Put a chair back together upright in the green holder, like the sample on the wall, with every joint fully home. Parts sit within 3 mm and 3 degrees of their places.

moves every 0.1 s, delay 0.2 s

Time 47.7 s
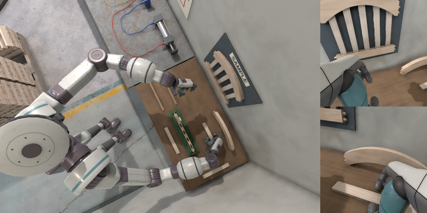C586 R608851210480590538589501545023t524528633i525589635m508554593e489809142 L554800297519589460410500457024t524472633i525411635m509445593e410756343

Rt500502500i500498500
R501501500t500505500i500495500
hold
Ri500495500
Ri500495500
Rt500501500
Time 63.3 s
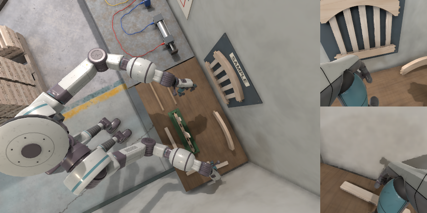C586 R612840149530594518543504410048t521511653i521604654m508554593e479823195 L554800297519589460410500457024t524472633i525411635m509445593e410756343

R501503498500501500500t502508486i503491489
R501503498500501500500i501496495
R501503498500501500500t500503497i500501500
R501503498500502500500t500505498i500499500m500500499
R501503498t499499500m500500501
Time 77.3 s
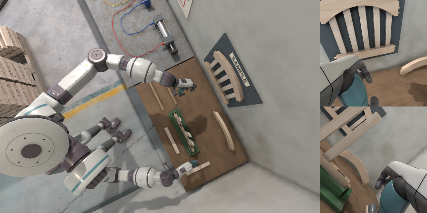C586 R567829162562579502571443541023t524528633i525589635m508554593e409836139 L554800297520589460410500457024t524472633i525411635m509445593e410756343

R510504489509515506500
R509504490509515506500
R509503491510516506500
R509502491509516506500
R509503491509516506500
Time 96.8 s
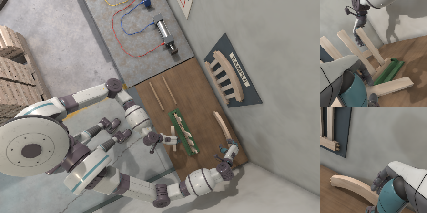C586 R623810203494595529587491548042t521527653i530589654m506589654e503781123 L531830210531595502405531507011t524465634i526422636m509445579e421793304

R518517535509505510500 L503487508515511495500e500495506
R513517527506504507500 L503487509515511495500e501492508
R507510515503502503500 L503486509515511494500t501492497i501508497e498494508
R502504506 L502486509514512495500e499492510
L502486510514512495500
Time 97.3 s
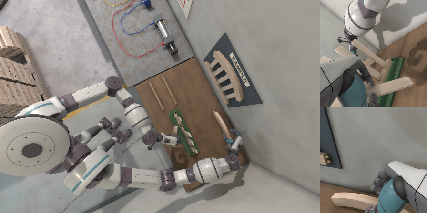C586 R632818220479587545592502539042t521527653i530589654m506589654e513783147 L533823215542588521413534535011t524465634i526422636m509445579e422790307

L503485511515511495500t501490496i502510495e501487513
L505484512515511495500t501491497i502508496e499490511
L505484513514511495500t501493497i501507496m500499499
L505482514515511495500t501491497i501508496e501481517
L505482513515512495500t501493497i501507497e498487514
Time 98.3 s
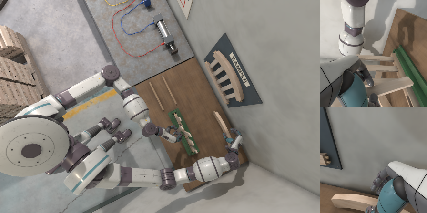C586 R632818220480587545592501539042t521527653i530589654m506589654e513783148 L539804228570560538443516580011t524465634i527423636m509444578e422774322

L508492510511508496500t501488495i501511495
L508497508508506497500t501492497i501508497
L508501507505505498500t501493497i501506497
L506504505
L505505504501501500500
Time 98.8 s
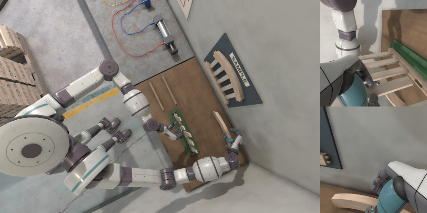C586 R632818220480587545592501539042t521527653i530589654m506589654e513783148 L544799233580547538456502590011t524465634i526423636m509444578e424761328

L504504502
hold
L501501500
hold
hold
R500501500 L500501500
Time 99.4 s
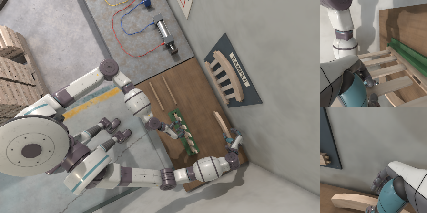C586 R632818220480587545592501539042t521527653i530589654m506589654e513783148 L546801235581546537458501591011t525465634i526423636m509444578e424760328

R502508501 L500505500501499501500
R504515502 L500510500502499501500
R503519502 L501512500502500501500e503500497
R501519501 L501511501
R500517500 L500509500
R500514499 L499509499
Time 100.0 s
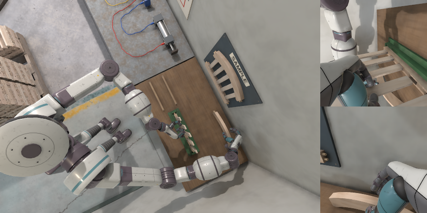C586 R633823221479587546592501539042t521527653i530589654m506589654e513784151 L546804235580546539457498590011t525465634i526423636m509444578e424761327

R500509499 L499510500
L500511500
hold
L500502500
hold
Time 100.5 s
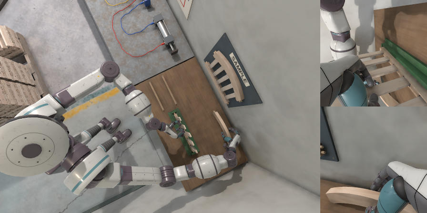C586 R634829220480587546592501539042t521527653i530589654m506589654e513786152 L546810235580546539457498590011t525465634i526423636m509444578e424764326

hold
Rt500501500i500499500m500499500 L500502500t500495498i501505498
R500501501t500504500i500496500m500495500 L500505500t500498499i500502499
Lt500501500i500499500
Ri500496500m500495500
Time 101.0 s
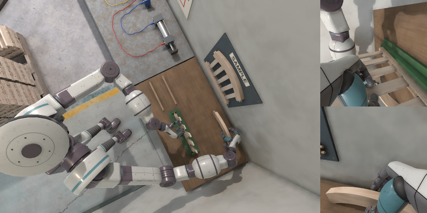C586 R633829221480587545592501539041t521528653i530589654m506589654e513786152 L546811235580546539457498590011t525465634i526423636m509444578e424765326

Rt500503500i500496500m500495500 Lt500502500i500498500
Ri500496500m500495500 Lt500503500i499495500m500501504
Rt500503500i500496500m500495500 Lt500506500i499493499m500501507
Rt500503500i500496500m500495500 Lt500508501i499491499m500500507
Rt500503500i500496500m500495500 Lt499504500m500500507
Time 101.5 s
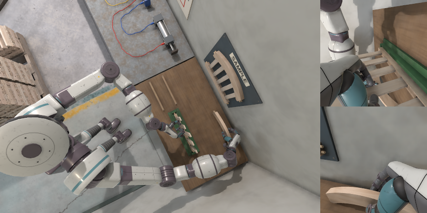C586 R633829221480587545592501539028t522532653i530582654m506580654e513786152 L546811235580546539458498590016t525468634i526419636m509444580e423766326

Rt500503500i500496500m500495500 L499500500t500501499m500500507
Rt500504500i500496500m500501500 L494499497t500499499m500501506
Rt500499500i500496500 L488498494m500501504
Ri500496500 L482497492m500501502
Rt500503499i500498499m500497499 L476495492e495501505
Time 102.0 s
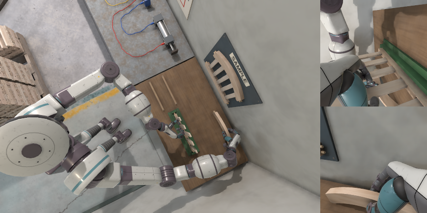C586 R634829221480587545592501539020t522536653i530577655m506577655e513786152 L544811234580546539458498591024t524473633i525411635m509445591e423766326

Rt501513497i500495498m500494498 L468492492m500500501e492500508
R500499500t502521494i500491496m500492497 L462489492e490500510
R500495500t502521494i500488496 L456487492e488501511
R498488499m500493498 L455485493e488501511
R493481498 L456485494e489500510
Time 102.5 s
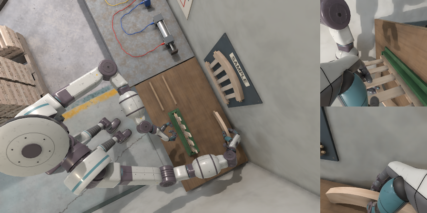C586 R634830221479587545592501539017t522538652i530575654m506576654e513786153 L529807230580546538458498591024t524472633i525411635m509446593e419767330

R485476498t501518495m501493497 L460487494e491501508
R474472498 L467489495501499500500e494501505
R465470499 L476492496e497500503
R458470500 L487496497
R457469501
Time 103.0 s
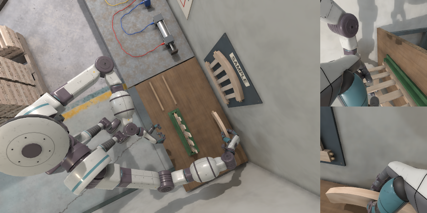C586 R626819220480587545592501539016t522538653i530575654m506575654e510786144 L508800227580545539457498590024t524472633i525411635m509446593e413767335

R457468503501498501500
R458467504
R458466503
R459465503500499501500
R459465503
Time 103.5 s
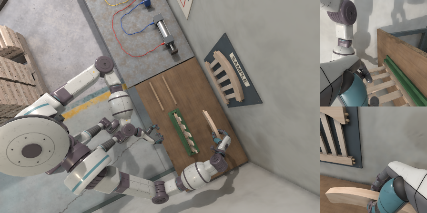C586 R603802222480587545592500540016t522538653i530575654m506576654e500787126 L506800227580546539457498590024t524472633i525411635m509446593e413767335

R460464502
R461463501
R461463501500498501500
R461463500
R461463499
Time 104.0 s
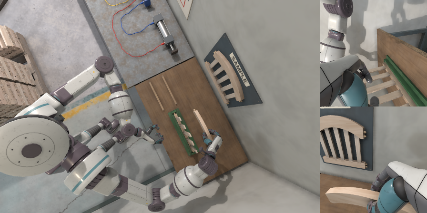C586 R582784223480587545592500540016t522538653i530575654m506576654e495784115 L506800227580546539457498590024t524472633i525411635m509446593e413767335

R461465497500499501500
R461467495
R464473492
R468480490500498501500
R476492490
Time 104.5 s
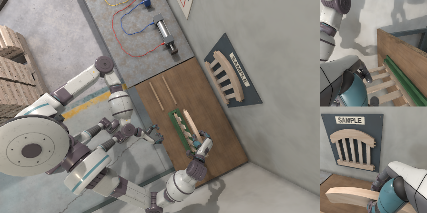C586 R561766222480587545591500541016t522538653i530575654m506576654e492782110 L506800227580546539457498590024t524472633i525411635m509446593e413767335

R485502492
R493508496
R498507499
R501505500
R501504500
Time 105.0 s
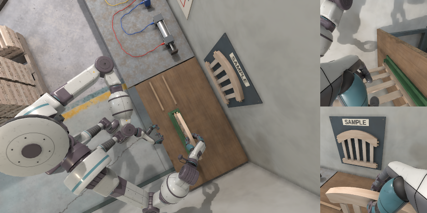C586 R552765219478587545591501542016t522538653i530575654m506576654e487786108 L506800227580546539457498590024t524472633i525411635m509446593e413767335

hold
hold
hold
R509500503
R517502507500500501500
R519507509
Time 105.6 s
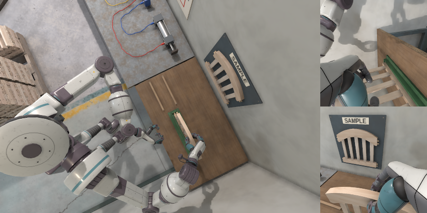C586 R552766219478587545591501542016t522538653i530575654m506576654e486787108 L506800227580545539457498590024t524472633i525411635m509446593e413767335

R515511507
R508516503
R501516500
R497512498
R496504498
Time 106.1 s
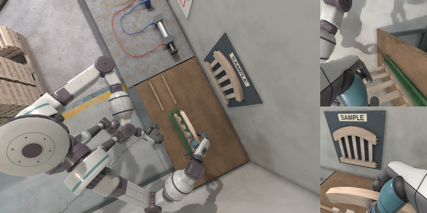C586 R560771222477587544590502543016t522538653i530575654m506576654e489785109 L507800227580546539457498590024t524472633i525411635m509446593e413767335

R496500498
R496499498
R496498498
R496496499
R498491499
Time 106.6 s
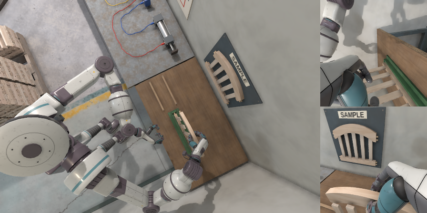C586 R558774221477586545591502542016t522538653i530575654m506576654e486788109 L506800227580546539457498590024t524472633i525411635m509446593e413767335

R500486500
R499484499
R497486498
R493491497
R490496495t502519494m500492497
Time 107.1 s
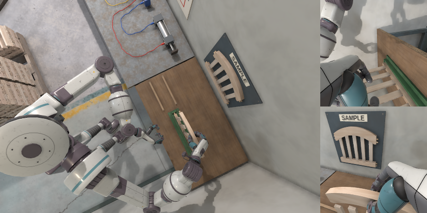C586 R557769221477586545591502542016t522538653i530575654m506576654e488786108 L506800227580545539457498590024t524472633i525411635m509446593e413767335

R492500496
R495501497
R498502499
hold
R499500500
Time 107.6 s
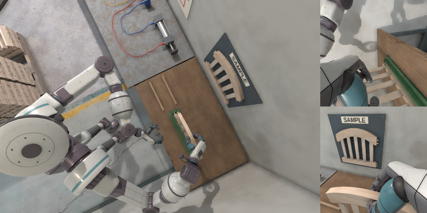C586 R553767219477586545591502542016t522538653i530575654m506575654e486787108 L506800227580545539457498590024t524472633i525411635m509446593e413767335

hold
hold
hold
R501502500
R501504500
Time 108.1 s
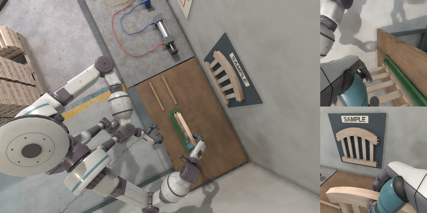C586 R553768219477586545591502542016t522538653i530575654m506575654e486787108 L506800227580545539457498590024t524472633i525411635m509446593e413767335

R500505500
R500505500499500499500
R500506500
R500506500500500500500
R499506500
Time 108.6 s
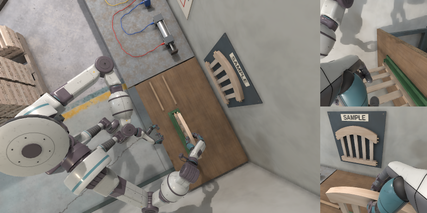C586 R553770219478587544591502542016t522538653i530575654m506575654e485788108 L506800227580546539457498590024t524472633i525411635m509446593e413767335

R500505500
R500503500
hold
hold
hold
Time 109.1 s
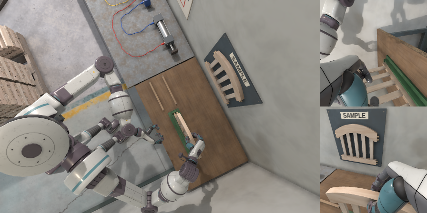C586 R553773219478587544591502542016t522538653i530575654m506575654e483790108 L506800227580546539457498590024t524472633i525411635m509446593e413767335

R499503500
R499507500
R500508500
R500507500
hold
R500501500500499500500
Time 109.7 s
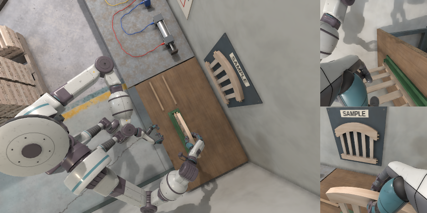C586 R553776219478587544591502542016t522538653i530575654m506575654e482791108 L506800227580546539457498590024t524472633i525411635m509446593e413767335

R500501500
R500501500500500500500
Rt501514496i499491497m500494497 Lt500502500i500498500
Rt500505499i500497499m500498499 Lt499505503i499495503
Rt500499500i500501500m500501500 Lt498508509i498494507
Lt496510514i497493512
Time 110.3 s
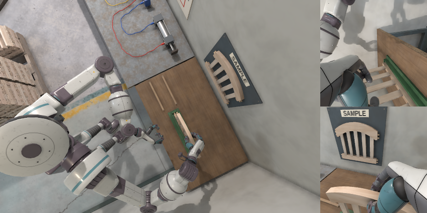C586 R553776219478587544590501543017t522538653i530575654m506575654e482792108 L506800227580545539457498590025t524473633i525410635m509446593e413767335

Rt500499500i500501500m500501500 Lt498509514i498493515
R500500500i500501500m500501500 Lt500509511i499489512
Rt500497500i500503500m500503500 Lt502511506
Rt500493500i500508500m500509500 Lt501512503i500488502
Rt500490500i500511500m500511500 Lt501512501i500488501
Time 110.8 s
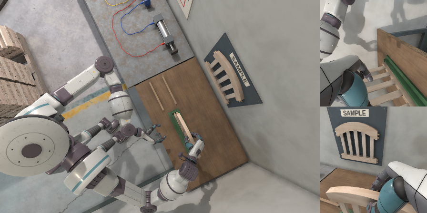C586 R553777219477587544590502543021t522536653i530577654m506577654e482792108 L506800227580546539457498590047t522488651i522396653m509446593e413767335

Rt499488500i500512500m500513500 Lt500508500
Rt499488500i500512500m500512500 Lt499505500
Rt500488500i500512500m500511500
Rt500489500i500512500m500511500
Rt500489500i500511500m500511500
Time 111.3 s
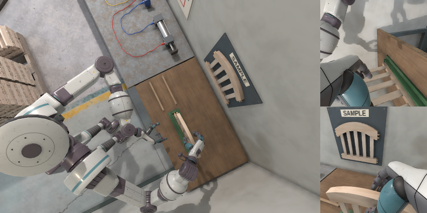C586 R553776219477587544590502543052t521521653i530593654m506594654e482792108 L506800227580545539457498590068t522502653i522382655m509446593e413767335

Rt500488500i500511500m500511500
Rt500488500i500511500m500511500
Rt500488500i500511500m500511500
Ri500509500m500509500
Rt500496500
